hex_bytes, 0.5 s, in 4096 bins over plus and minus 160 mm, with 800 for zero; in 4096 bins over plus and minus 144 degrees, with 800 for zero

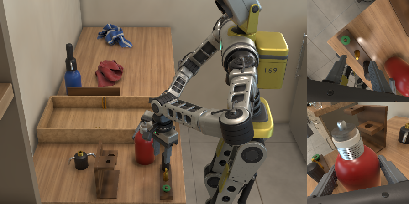R -31 976 1303, -47 36 -80, -86 0 50, 79. L 32 922 1142, 0 100 0, -64 -1 77, 46. Base. Camera 1070, 0 52 85, 100 0 0

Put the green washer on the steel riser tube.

8008008008008008005D189A61BBAD8017FC77C952800800800
